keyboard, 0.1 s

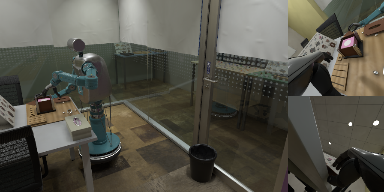R -1133 754 2010, -41 26 -87, -11 -97 -23, 30, tips 15 24 124, 21 69 125, 4 69 125. L -758 567 1585, 0 100 0, 96 0 -28, 96, tips 15 29 113, 22 -122 114, 4 -123 115. Base. Camera 1517, -1 34 94, 100 2 0

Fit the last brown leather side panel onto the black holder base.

R> x1 thumb 0 2 0 index 0 -1 0 middle 0 -1 0
